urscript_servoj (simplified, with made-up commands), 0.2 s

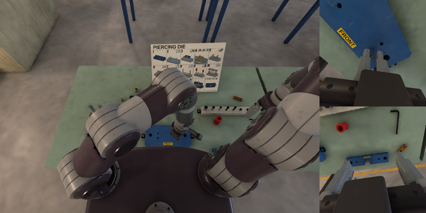R joints 46 18 24 105 0 33 -46, 307 -449 1099, 0 0 -100, 0 -100 0, 94. L joints -54 46 28 96 -1 10 100, 272 -104 924, 0 1 -100, 70 -71 0, 15. Torso joints 865. Base. Head -1 61. Camera 7 -4 1722, 48 0 -88, -1 -100 0
right: servoj([0.8109, 0.3191, 0.4165, 1.8388, -0.0011, 0.5681, -0.8100])
right: rq_move(0)
left: servoj([-0.9459, 0.8083, 0.4837, 1.6683, -0.0219, 0.1830, 1.7445])
left: rq_move(215)
set_torso([0.865])
set_base([0.000, 0.000, 0.0000])
set_head([-0.0119, 1.0658])

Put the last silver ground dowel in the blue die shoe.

right: servoj([0.8096, 0.3183, 0.4167, 1.8397, -0.0018, 0.5677, -0.8080])
left: servoj([-0.9150, 0.7317, 0.4790, 1.7321, -0.0192, 0.2014, 1.6411])
set_base([0.000, 0.000, -0.0006])
set_head([-0.0134, 1.0658])
